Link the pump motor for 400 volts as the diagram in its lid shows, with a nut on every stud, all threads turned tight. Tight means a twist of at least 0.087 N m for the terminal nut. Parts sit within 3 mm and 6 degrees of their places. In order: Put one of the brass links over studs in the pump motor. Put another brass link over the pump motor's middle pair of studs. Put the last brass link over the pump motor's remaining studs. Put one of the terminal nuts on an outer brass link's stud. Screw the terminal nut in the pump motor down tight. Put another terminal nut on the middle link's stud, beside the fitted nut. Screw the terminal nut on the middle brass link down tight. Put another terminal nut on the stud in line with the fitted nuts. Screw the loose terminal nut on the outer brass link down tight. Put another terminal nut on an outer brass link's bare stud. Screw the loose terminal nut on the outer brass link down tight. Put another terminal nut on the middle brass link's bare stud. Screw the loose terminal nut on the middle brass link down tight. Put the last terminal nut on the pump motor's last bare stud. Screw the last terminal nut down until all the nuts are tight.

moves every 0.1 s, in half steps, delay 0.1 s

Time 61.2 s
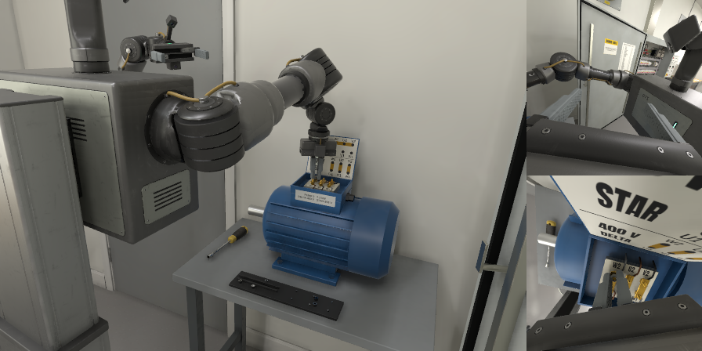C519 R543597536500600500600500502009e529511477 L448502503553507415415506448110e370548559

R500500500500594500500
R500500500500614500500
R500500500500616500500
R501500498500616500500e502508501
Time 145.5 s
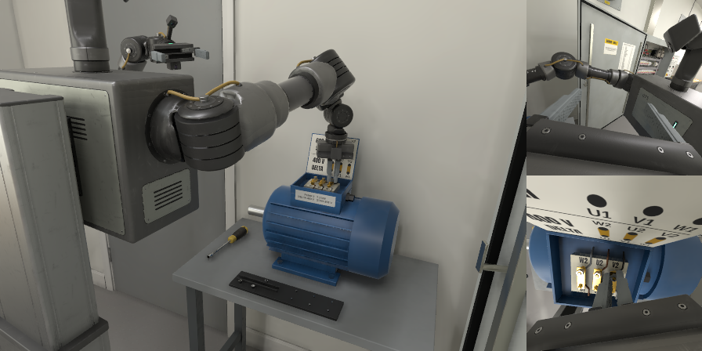C519 R556597530500600500596500472009e536512472 L448502503553507415415506448110e370548559

R500496500500612500500
R500496500500616500500
R500496500500618500500e502506499
R500496500501616498500
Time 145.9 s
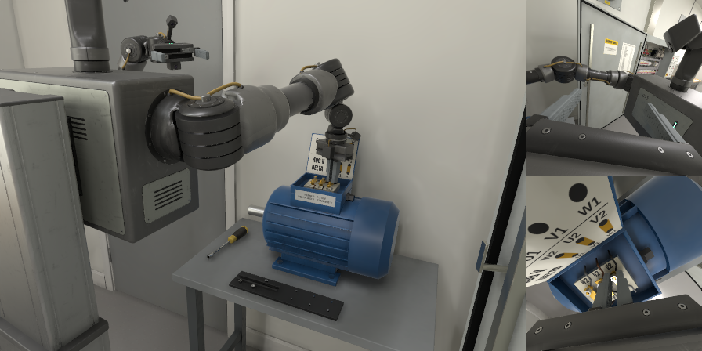C519 R556597530499600500552500415009e536516473 L448502503553507415415506448110e370548559

R500496500501614498500e500498500
R500496500500616500500e500498500
R501496498500616500500e498496501
R501496498500616500500e498498501
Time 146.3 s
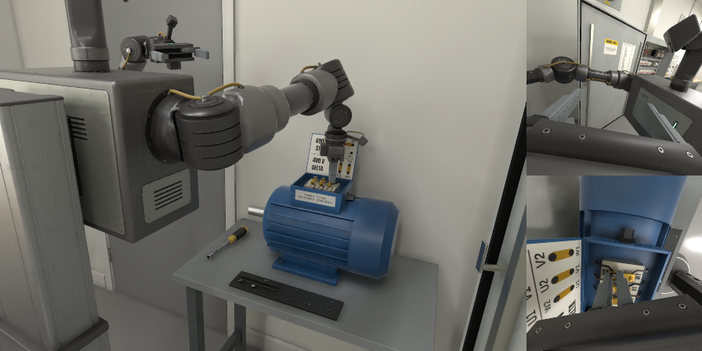C519 R556597530500600500472500404009e536516473 L448502503553507415415506448110e370548559

R501496498500614500500e498496501
R501496498500616500500e498496501
R501496498500616500500e498496501
R501496498500614500500e498496501
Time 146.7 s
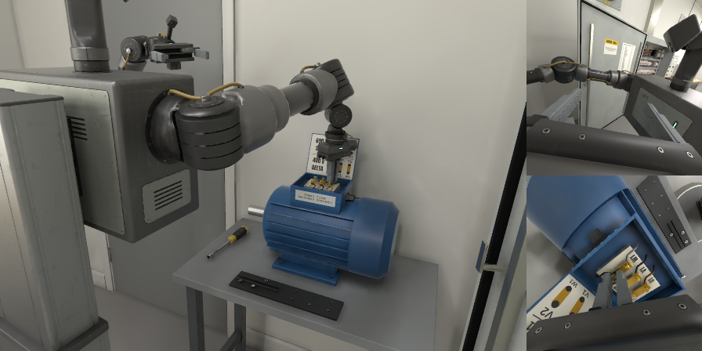C519 R556597531500600500406500466009e536516473 L448502503553507415415506448110e370548559

R501496498500614500500e498496501
R499496498500616500500e500500500
R499496498500616500500e498498501
R499496498500616500500e498498501
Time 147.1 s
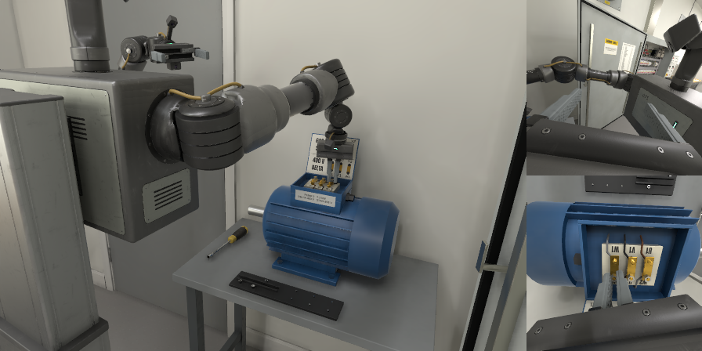C519 R556597531500600500407500538009e536516473 L448502503553507415415506448110e370548559

R499496498500616500500
R499496498499608502506
R499496498499570502500
R499496498500522500500
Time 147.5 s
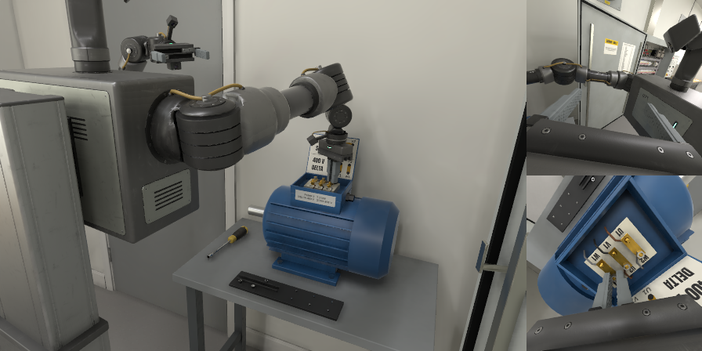C519 R556597530500600500455500589015e536518474 L448502503553507415415506448110e370548559

R499500498500460500500e503484495
R500500500500412500500
R500500500500390500500
R498500501500384500500
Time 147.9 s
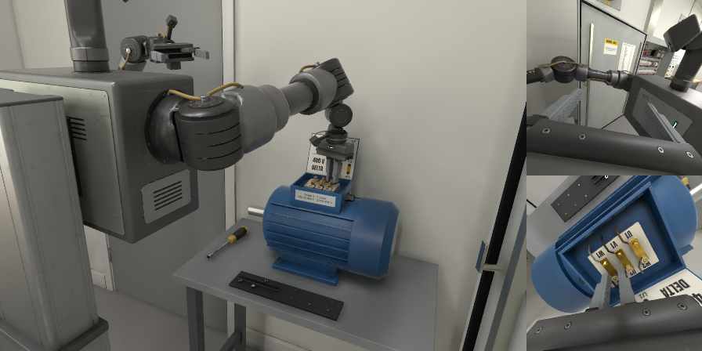C519 R556597530500600500412500548015e536515473 L448502503553507415415506448110e370548559

R499500498500384500500
R499498498500386500500
R501500498500386500500e501494498
R502500501502384501500e502502499
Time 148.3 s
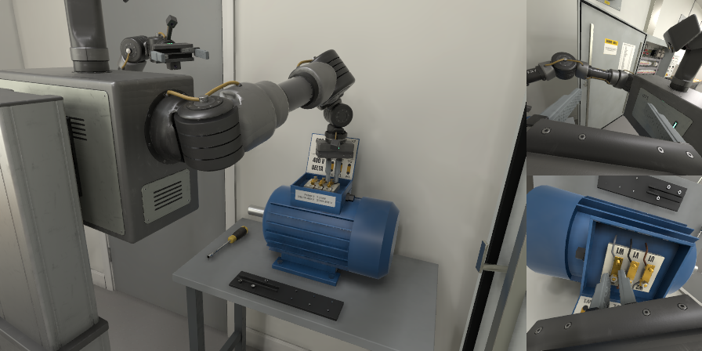C519 R556597530500600500406500467015e536511472 L447502503553507415415506448110e370548559

R502500501502384501500e502506501
R500500500500386500500
R498500499500386500500e498498501
R498498499501384498500e500500500
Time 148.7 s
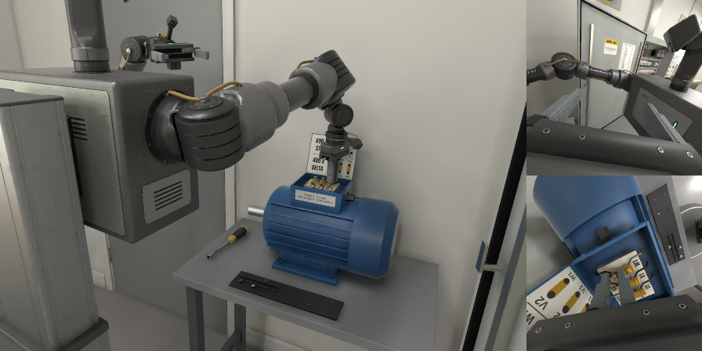C519 R556597530500600500452500412015e536511472 L448502503553507415415506448110e370548559

R500498500500384500500e502504499
R502500501500386500500e500502500
R500500500500386500500e501498498
R500500500500384500500e501498498
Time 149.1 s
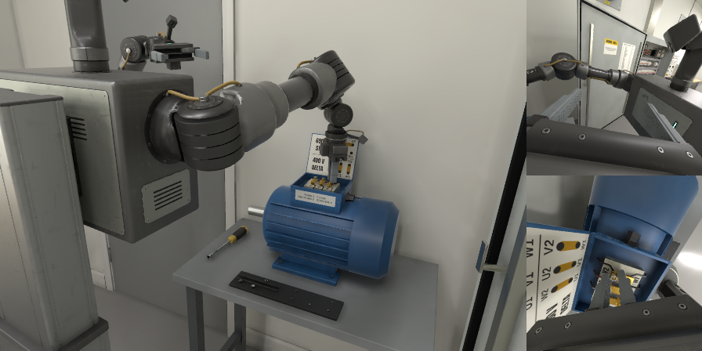C519 R556597530500600500533500406015e536512472 L448502503553507415415506448110e370548559

R500498500500384500500e500500500
R500500500500384500500e500500500
R500500500502384501500e502498499
R500500500502392501493e502500499
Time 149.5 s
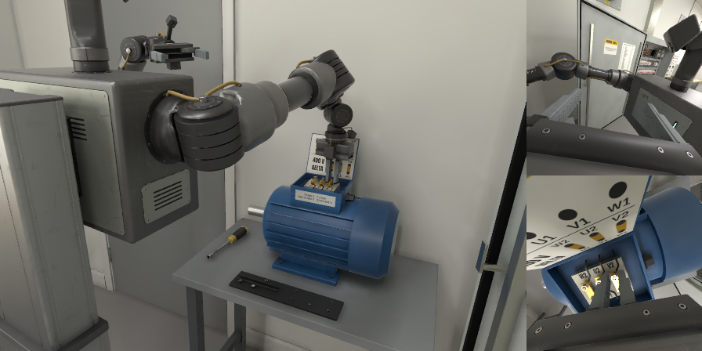C519 R556597530500600500592500462015e536511472 L448502503553507415415506448110e370548559

R500500500500430500500
R498500499500470500500
R500500500500492500497
hold
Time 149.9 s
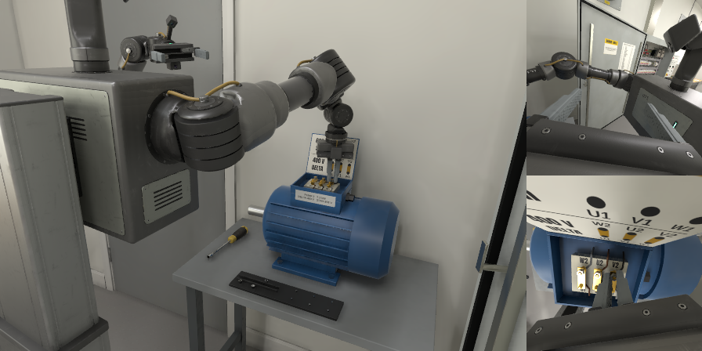C519 R556597530500600500600500493009e536511472 L448502503553507415415506448110e370548559

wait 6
R498502499
hold
hold
R500502500500546500500
R500502500500594500500
